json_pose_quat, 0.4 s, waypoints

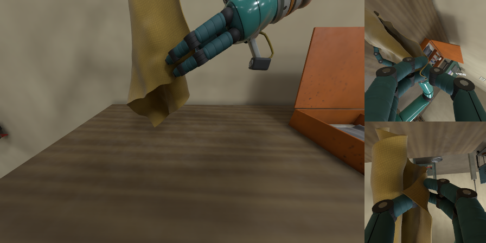R 435 10 258, 6 85 -53, -100 8 1, 0, tips 0 -5 142, 12 6 144, -12 4 144. L 499 79 533, 29 -65 -70, 53 -50 68, 0, tips 0 1 142, 12 -5 145, -12 -5 145. Base. Head 0 28. Camera 199 0 271, 88 0 -47, 0 -100 0
{"right": {"position": [0.435, 0.010, 0.258], "rotation": [0.354, -0.590, 0.644, 0.333], "gripper": 0.000, "thumb": [0.000, -0.005, 0.142], "index": [0.012, 0.006, 0.144], "middle": [-0.012, 0.004, 0.144]}, "left": {"position": [0.499, 0.079, 0.533], "rotation": [0.386, 0.864, 0.321, 0.027], "gripper": 0.000, "thumb": [0.000, 0.001, 0.142], "index": [0.012, -0.005, 0.145], "middle": [-0.012, -0.005, 0.145]}, "base": [0.000, 0.000, 0.000], "head": [0.001, 0.489]}

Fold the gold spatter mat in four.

{"right": {"position": [0.441, -0.008, 0.266], "rotation": [0.348, -0.608, 0.652, 0.290], "thumb": [0.000, 0.012, 0.132], "index": [0.012, -0.009, 0.137], "middle": [-0.012, -0.008, 0.138]}, "left": {"position": [0.501, 0.084, 0.526], "rotation": [0.379, 0.854, 0.353, 0.043], "thumb": [0.000, -0.015, 0.132], "index": [0.012, 0.012, 0.136], "middle": [-0.012, 0.011, 0.136]}}
